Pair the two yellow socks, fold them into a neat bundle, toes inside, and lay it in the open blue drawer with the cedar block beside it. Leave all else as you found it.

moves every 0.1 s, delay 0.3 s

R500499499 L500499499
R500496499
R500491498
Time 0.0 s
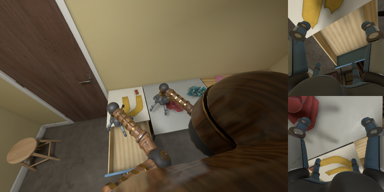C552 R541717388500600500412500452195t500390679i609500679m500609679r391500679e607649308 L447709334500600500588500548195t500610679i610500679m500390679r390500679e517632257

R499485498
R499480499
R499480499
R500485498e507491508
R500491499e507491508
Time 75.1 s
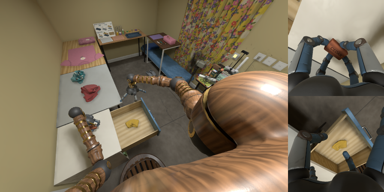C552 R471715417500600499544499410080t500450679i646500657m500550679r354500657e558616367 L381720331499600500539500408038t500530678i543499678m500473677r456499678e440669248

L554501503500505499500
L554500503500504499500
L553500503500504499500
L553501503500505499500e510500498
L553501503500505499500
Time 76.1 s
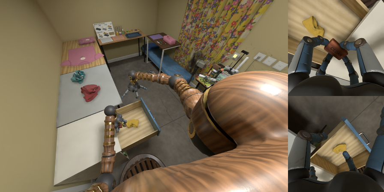C552 R473714426500600500544500410080t500450679i646500657m500550679r354500657e556613369 L441722336499600500522500402038t500530678i543499678m500473677r456499678e448673233

L529540506
L520546506
L513549505
L507551503m500536477r541500479
L504552502e508497510
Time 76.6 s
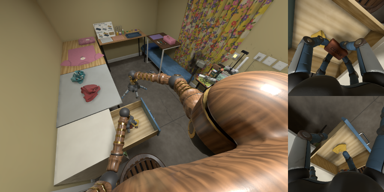C552 R472714426500600500544500410080t500450679i646500657m500550679r354500657e555613369 L462739340499600499518499402038t500530678i543499678m500473677r456499678e452672235

L501551500e508496511
L499549499
L498541499
L498532498
L499522499
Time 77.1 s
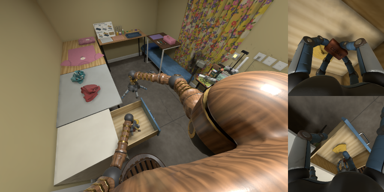C552 R472714426500600500544500410080t500450679i646500657m500550679r354500657e555613369 L466768341499600499518499402038t500530678i543499678m500473677r456499678e456671240

L499516499
L499513499
L499511499
L499506499
hold
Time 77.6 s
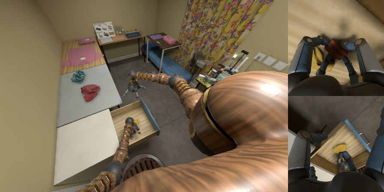C552 R472714426500600500544500410080t500450679i646500657m500550679r354500657e555613369 L466783341500600500518500402038t500530678i543499678m500473677r456499678e458669246

hold
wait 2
R500498498 L499499499
L498499499
Lm501535478r541499479
hold
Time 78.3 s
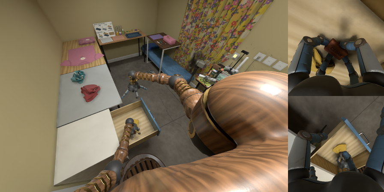C552 R472714426500600500544500410080t500450679i646500657m500550679r354500657e555613369 L466786341500600500518500402038t500530678i543499678m500473677r456499678e458668248

hold
Lt500485493i478500492m500519491r522500492
Lt500501500i499500500m500501500r500501500
Li501500500m500499500r499500500
Lt500502500i501500500r499500500
Lt500501499i501500499m500499499r499500499
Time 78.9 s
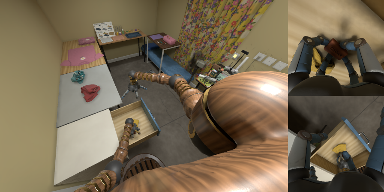C552 R473714425500600500544500410080t500450679i646500657m500550679r354500657e556613369 L465786341500600500518500402038t500530678i544499678m500473678r456499678e458668248

Lt500502499i502500499m500498499r498500499
Lt500513500i509500500m500486500r491501500
Lt500519501i515501501m500476500r485501501
Li512501501m500480501r488501501
Li506501501r494500501
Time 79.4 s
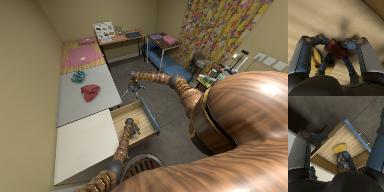C552 R473714425500600500544500410080t500450679i646500657m500550679r354500657e556613369 L465786341500600500518500402045t500534677i547499678m500469678r452499677e458668248

Lr501500500
Lr503500500
Lr504500500
Lr505500500
Lr505500500
hold
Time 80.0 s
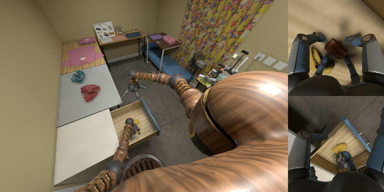C552 R473714425500600500544500410080t500450679i646500657m500550679r354500657e556613369 L465786341500600500518500402085t500553679i559500679m500448679r441500679e458668248

L500495499
L500487499
L500480499i498500500
L500474499i497500499
L500466499i496500499
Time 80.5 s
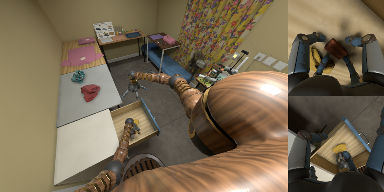C552 R473714425500600500544500410080t500450679i646500657m500550679r354500657e556613369 L465785341500600500518500402085t500553679i559500679m500448679r447500679e458668247

L500457499i495500500
L500451499
L500448499
L498446499
L497446498
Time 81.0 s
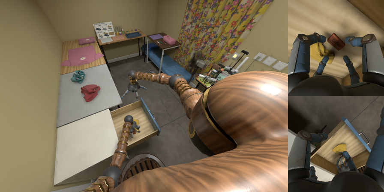C552 R473714425500600500544500410080t500450679i646500657m500550679r354500657e556613369 L465768341500600501518501402085t500553679i556500678m500448679r447500679e455671240

L494447497e504499502
L491447496
L491449494
L489453494
L490461495
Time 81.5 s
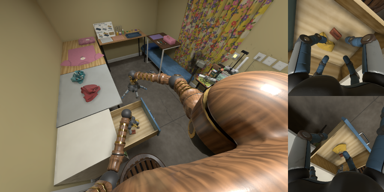C552 R473714426500600500544500410080t500450679i646500657m500550679r354500657e556613369 L464739341500600501518501402085t500553679i553500679m500448679r447500679e453672235

L493472496
L496484497
L498493498
L499498499
hold
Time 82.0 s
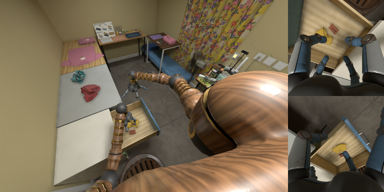C552 R473714426500600500544500410080t500450679i646500657m500550679r354500657e556613369 L459717338500600501518501402085t500553679i553500679m500448679r447500679e453672236

hold
hold
hold
hold
hold
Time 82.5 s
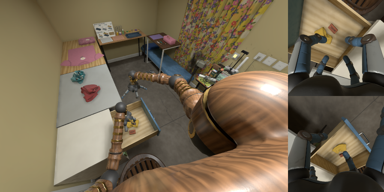C552 R473714426500600500544500410080t500450679i646500657m500550679r354500657e556613369 L459714338500600500518500402085t500553679i553500679m500448679r447500679e453672237

hold
hold
hold
hold
hold
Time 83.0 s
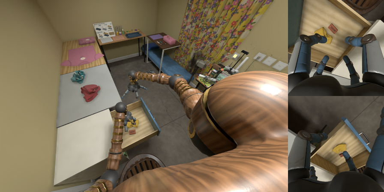C552 R473714426500600500544500410080t500450679i646500657m500550679r354500657e556613369 L459714338500600500518500402085t500553679i553500679m500448679r447500679e453672237

done
